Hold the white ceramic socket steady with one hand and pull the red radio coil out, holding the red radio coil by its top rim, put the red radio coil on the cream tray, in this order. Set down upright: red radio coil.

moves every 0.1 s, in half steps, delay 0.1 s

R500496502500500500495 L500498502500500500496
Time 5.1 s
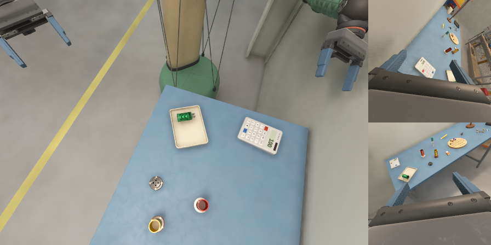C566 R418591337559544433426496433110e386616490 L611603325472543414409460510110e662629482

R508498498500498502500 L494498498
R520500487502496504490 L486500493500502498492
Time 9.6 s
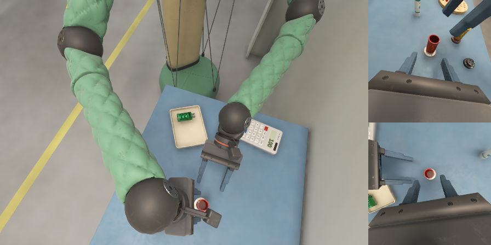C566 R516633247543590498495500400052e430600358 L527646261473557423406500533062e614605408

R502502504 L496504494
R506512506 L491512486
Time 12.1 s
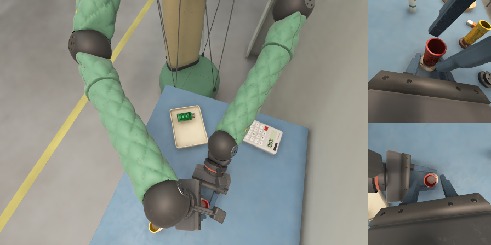C566 R521645248543590498496500400052e435604360 L520660245473556422406500533043e594592396

hold
R500496502
R500496500500500500460
R502496500500500500460
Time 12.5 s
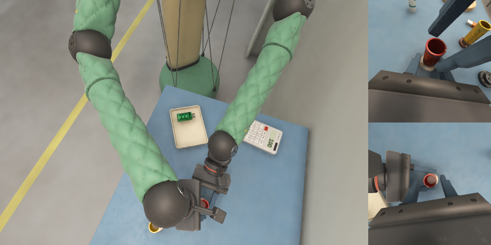C566 R521645248543590498495500400052e435604360 L520660245473556422406500533043e594593396

R502496500500500500460
hold
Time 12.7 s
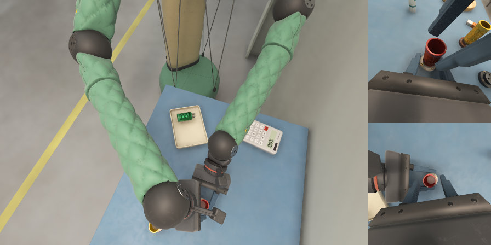C566 R521645248543590498496500400052e436604359 L520660245473556422406500533043e594593396

R500496502500500500468
hold
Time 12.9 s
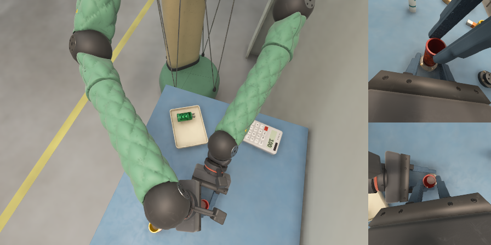C566 R521645248543590498496500400032e436604359 L520660245473556422406500533043e594593396

hold
R500494502
R500490502
R500486502
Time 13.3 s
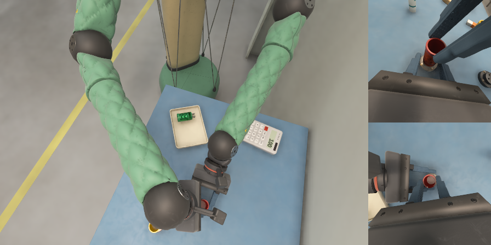C566 R521645248543590498496500400032e436604359 L520660245473556422406500533043e594593396

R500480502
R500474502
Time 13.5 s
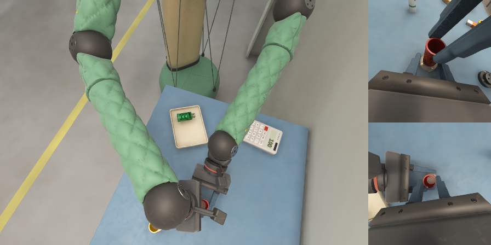C566 R521645247542591498496500400032e436604359 L520660245473556422406500533043e594593396

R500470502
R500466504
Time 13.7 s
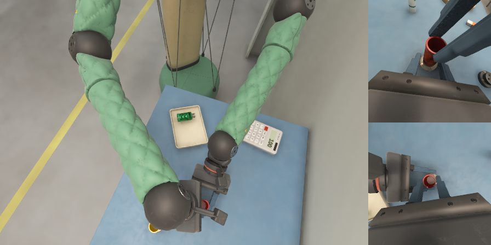C566 R521644247542591498495500400032e436604359 L520660245472556422406500533043e595593396

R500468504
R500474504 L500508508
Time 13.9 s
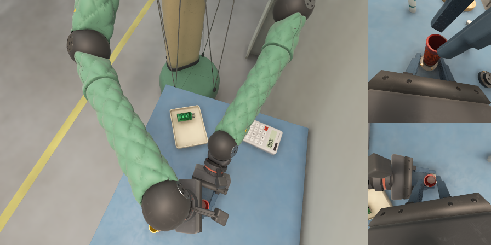C566 R521640248543590498495500400033e435603359 L520660245473556422406500533043e594593396

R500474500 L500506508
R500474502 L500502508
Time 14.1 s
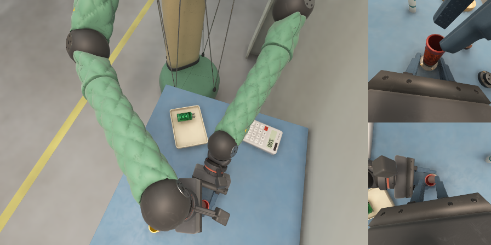C566 R521638248543590498496500400016e435602358 L520660245473556422406500533043e594592396

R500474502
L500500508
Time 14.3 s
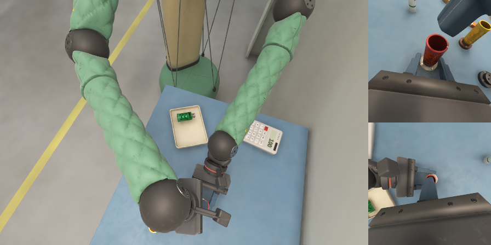C566 R521636247543590498496500400000e435602358 L520660245473557422406500533043e594593396

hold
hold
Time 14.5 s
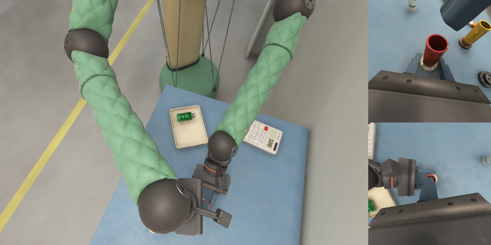C566 R521635247543590498496500400000e434601358 L520660245473557422406500533043e594593396

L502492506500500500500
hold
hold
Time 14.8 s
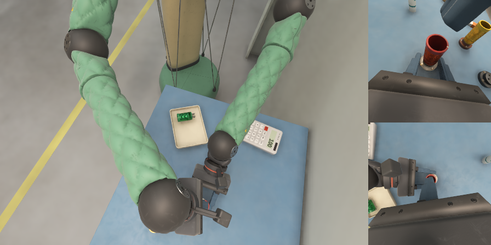C566 R521635247543590498496500400000e434601358 L520660245473557422406500533043e595593396

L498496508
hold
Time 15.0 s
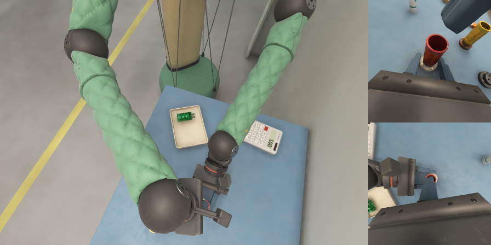C566 R521635247543590498496500400000e434601358 L521659245473557422406500533043e595592396

R500494504500500500540
R500496504500500500540
R502496502500500500540
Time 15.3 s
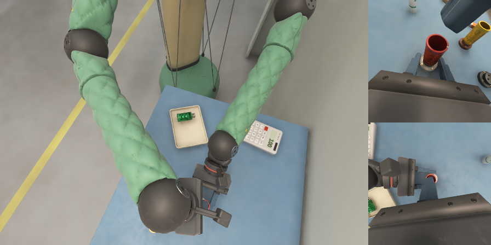C566 R521635247543590498496500400000e434601358 L521659245473557422406500533043e595593396

R502496502500500500531
hold
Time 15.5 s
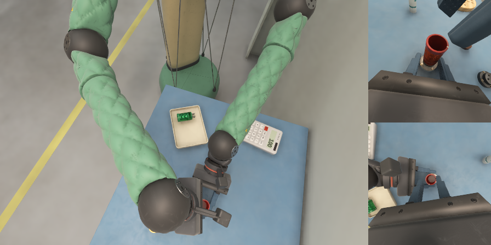C566 R521635247543590498496500400040e434601358 L521659245473557422406500533043e595593396

R500496504
R500500504
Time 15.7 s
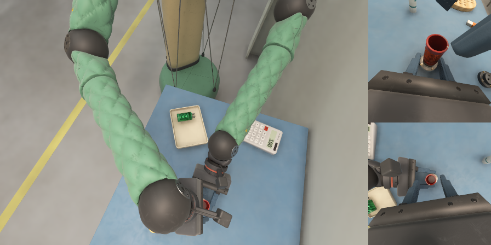C566 R521634247543590498496500400052e434601358 L521659245473557422406500533043e595593396

R498510502 L498500508
R496522500 L498504508
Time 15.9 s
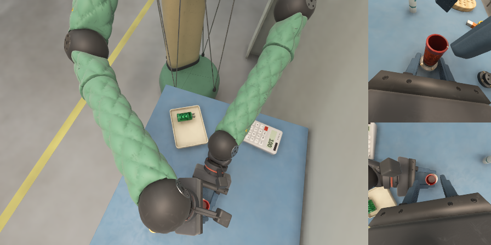C566 R521635248543590498496500400052e434601358 L521659245473557422406500533043e595593396

R498532500 L500506506
R502532502 L500506506
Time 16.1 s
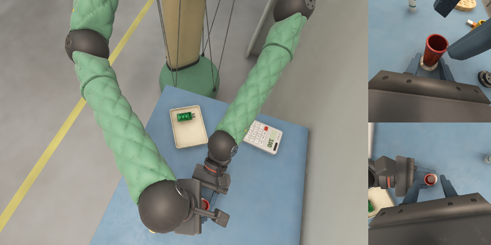C566 R520638247543590499496500400052e434602358 L520660245473556422406500533043e595593396

R506524502498500500500
R506514502
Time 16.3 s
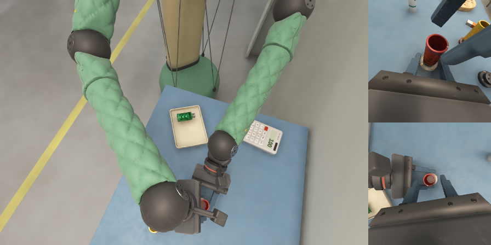C566 R521641247543590498496500400052e435603359 L520660245473556422406500533043e594593396

R504506502
hold
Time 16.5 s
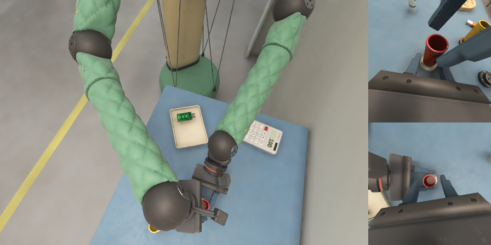C566 R521643247543590498496500400052e436604359 L520660245473556422406500533043e594593396

hold
hold
R500500504
